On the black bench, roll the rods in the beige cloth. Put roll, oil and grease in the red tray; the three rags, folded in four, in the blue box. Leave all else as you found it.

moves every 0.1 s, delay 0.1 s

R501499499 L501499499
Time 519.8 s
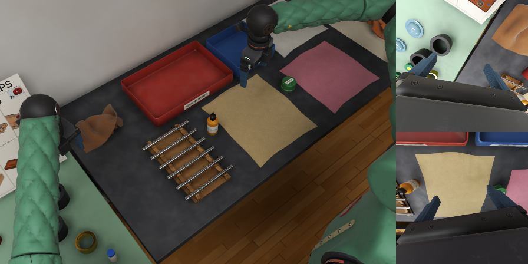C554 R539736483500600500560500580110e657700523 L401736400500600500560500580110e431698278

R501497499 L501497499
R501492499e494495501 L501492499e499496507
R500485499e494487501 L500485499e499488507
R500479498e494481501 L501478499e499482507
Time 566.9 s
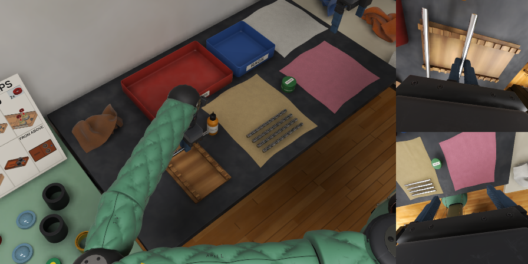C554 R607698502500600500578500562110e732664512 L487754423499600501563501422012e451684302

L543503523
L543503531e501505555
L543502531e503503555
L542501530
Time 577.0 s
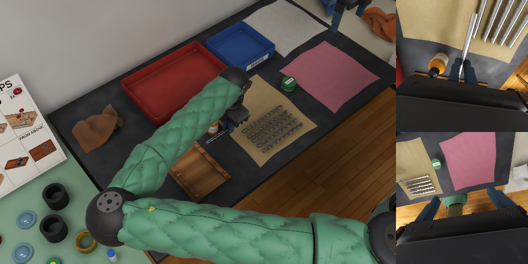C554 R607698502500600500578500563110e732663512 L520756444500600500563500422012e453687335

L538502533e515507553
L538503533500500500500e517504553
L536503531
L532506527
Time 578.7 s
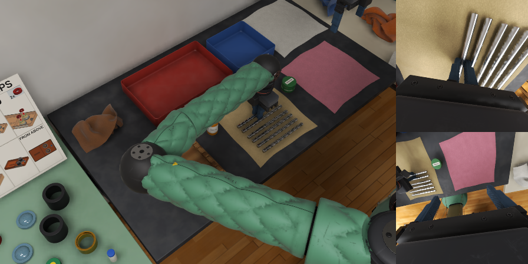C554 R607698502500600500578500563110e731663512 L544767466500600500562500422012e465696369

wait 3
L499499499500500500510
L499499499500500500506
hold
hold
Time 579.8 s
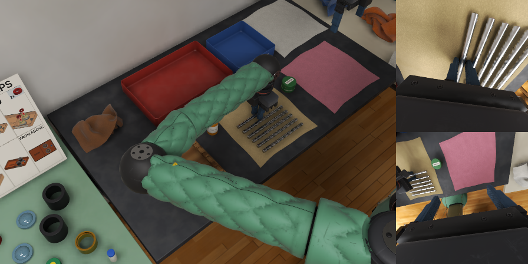C554 R607698502500600500578500562110e731663512 L544767466500600500562500422018e464696369

hold
hold
L500496498
L500492498
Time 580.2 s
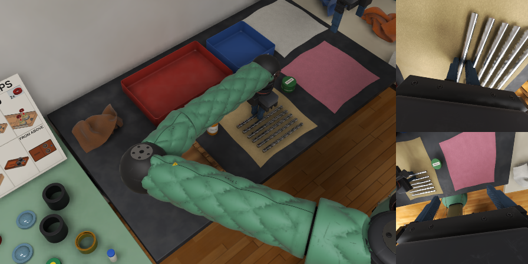C554 R607698502500600500578500562110e731663512 L544767466500600500562500422018e464696369

L500485499
L500479498
L500476492e497488497
L500476482
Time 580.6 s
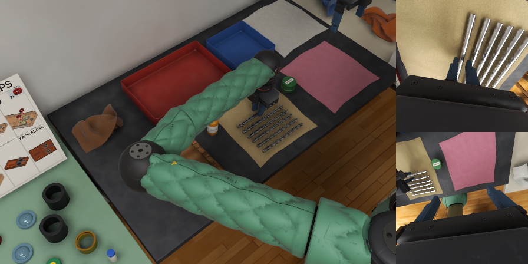C554 R607698502500600500578500563110e731663512 L544761466500600500562500422018e464693369

L500483467
L500492455
L499497450
L499498448e488499465
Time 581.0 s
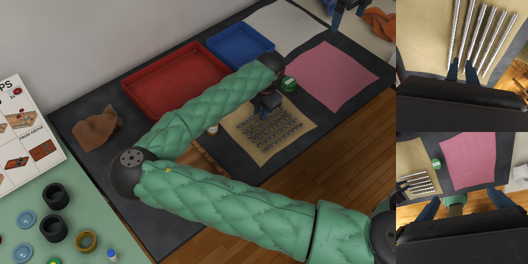C554 R607698502500600500578500563110e731662512 L544754453500600500562500422018e460689359

L500498449
L500499451500499500500
L500504457
L500510464
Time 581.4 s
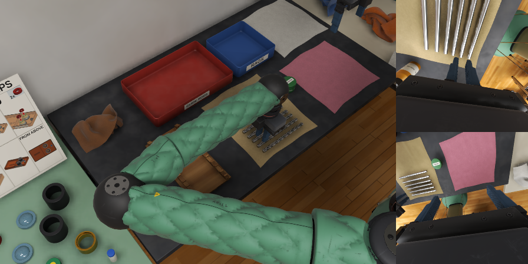C554 R607698502500600500578500562110e732663512 L543754431500600501563501422018e454689343

L500514479
L499515492
L500512499
L500507500
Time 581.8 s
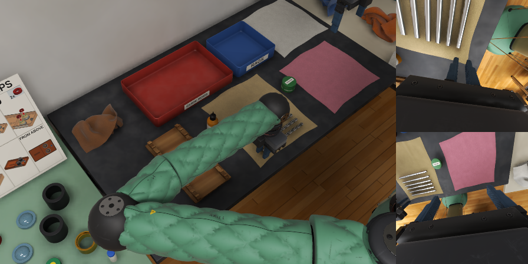C554 R607698502500600500578500562110e732663512 L543760422500600501563500422018e453692335

L500502499
hold
hold
hold
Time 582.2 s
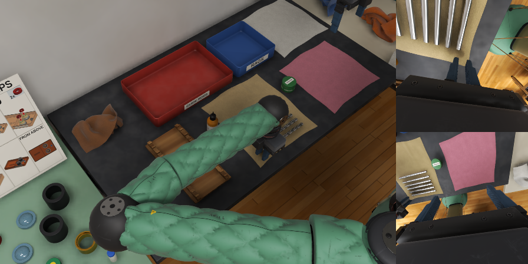C554 R607698502500600500578500562110e732663512 L543762422500600500563500422018e453694335

hold
hold
hold
L500499499
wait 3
R499499496499500501500
R497500493498501501500
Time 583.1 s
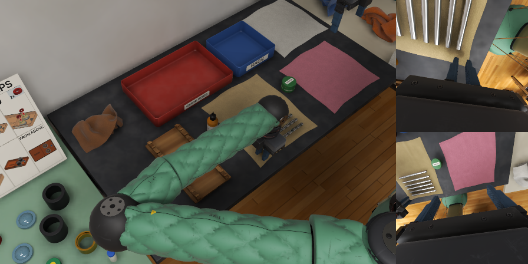C554 R607698502500600500578500563110e732663512 L543762422500600500563500422018e453694335

R494502490497501502500
R491503487495501503500e494501503 L500499499
R489504483493503504500e494501503
R488504480492504505500e494501502
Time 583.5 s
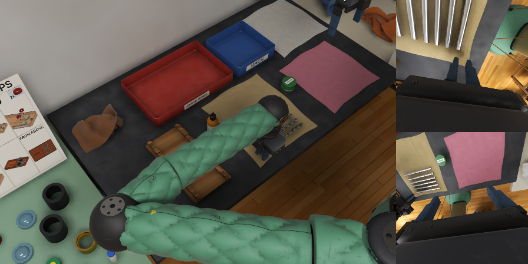C554 R604700498496600493579507561110e731663512 L543762422500600500563500422018e453694335

R486505476490504506500e494503503 Le500499503
R484504472488504506500e493503503
R482503470486506506500e492504504
R481502468485507506500e492505504
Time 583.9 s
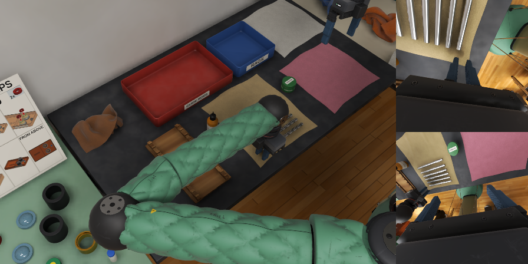C554 R598703487487597478582523553110e730663513 L543762422500600500563500422018e453693335

R480500464483508506500e492505504
R479498463481510506500e492504503
R478496462479511506500e492504503
R477493461477513505500e492508504
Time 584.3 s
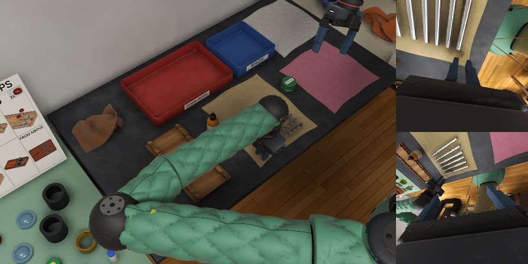C554 R589703472474586456585542532110e728665514 L543762422500600500563500422018e453693335

R476490462475514504500e490507504
R475488465473516502500e490507504
R474485468472517500500e489506504
R473483471471519499500e490507504
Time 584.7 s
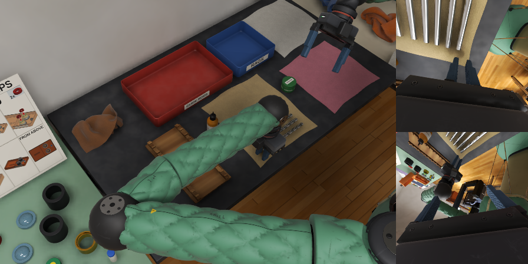C554 R578699457459564435586551495110e725666515 L543762422500600500563500422018e453693335

R473483476470520498500e492510504
R473483482469521496500e491510504
R472485488468522493500e488509504
R472488494468523492500e490509504
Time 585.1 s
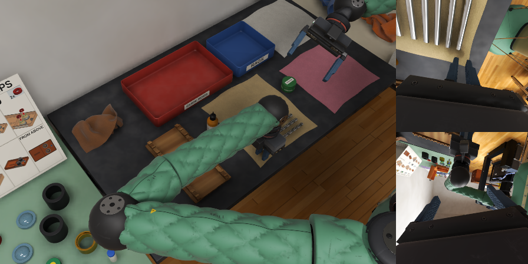C554 R565691448438532428578529445110e722669516 L543762422500600500563500422018e453693335

R472493501467524490500e491511504
R473498507467525488500e491510504
R475505512467526486500e488511503
R478511516468525485500e489511503
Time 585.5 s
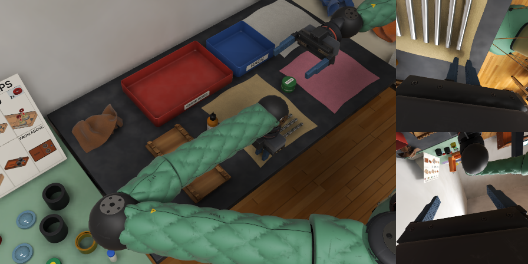C554 R554691450420514442557488419110e719671517 L543762422500600500563500422018e453693335

R480518520467526484500
R483522522468527482500
R486521523469526482500e488507504
R489522523468526482500
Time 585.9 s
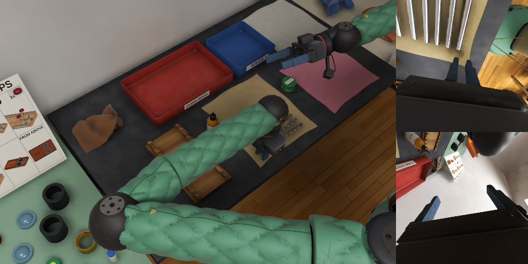C554 R545700461405516474509432427110e715674518 L543762422500600500563500422018e453693335

R493524522468527481500
R498527521469527480500e485505503
R503529517470526480500e485505503 Le500500501
R508533511472526479500e484505504 Le500500501
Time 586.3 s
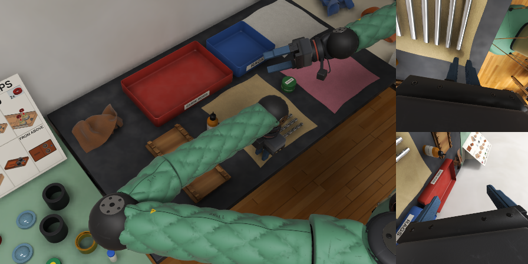C554 R544710470406534497469412465110e712676519 L543762422500600500563500422018e453693335

R514533506475525479500e484505504
R519533502477524478500e485504503 Le500501501
R522531497479521479500e486503503
R525529493481520479500e486503503
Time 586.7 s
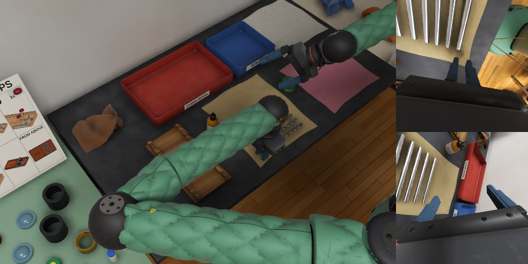C554 R551725472423563510438423515110e707678520 L543762422500600500563500422018e453692335

R529527491484519479500e487505502
R531523488486518479500e486504502 Le500501500
R531519487488516479500e486505502
R530516487490514480500
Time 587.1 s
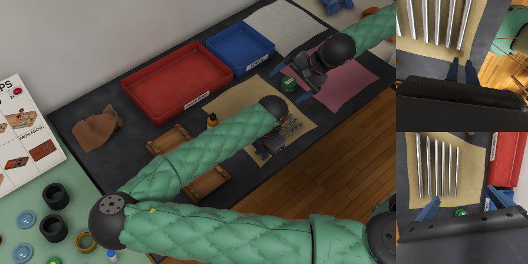C554 R563737468449586510428452550110e702680521 L543762422500600500563500422018e453692335

R529512487491513482500
R528508487493511483500e489504501
R527506487494510484500e490505501
R524503488495508486500e492504501
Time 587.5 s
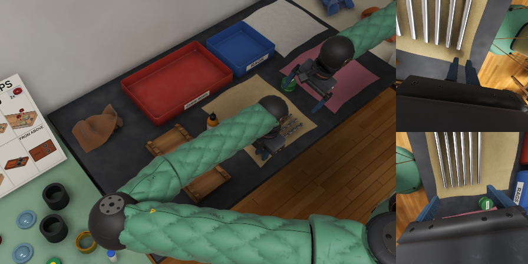C554 R576743463476597505430479568110e699681522 L543762422500600500563500422018e453692335

R521501490496507487500e492505501
R518501491497506489500
R515500493498504491500
R512499494499503493500
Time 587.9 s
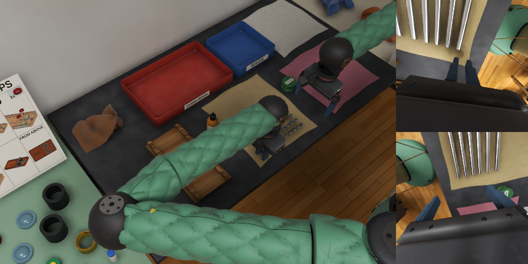C554 R585744459494600501435495576110e697682522 L543762422500600500563500422018e453692335

R508498496499502495500
R505498497499501497500
R502499498
hold
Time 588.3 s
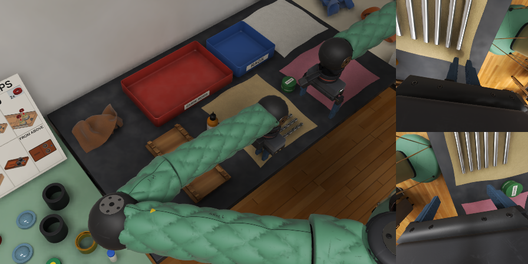C554 R588744458500600500437500578110e696681522 L543762422500600500563500422018e453692335

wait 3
R501498499
R501497498
hold
hold
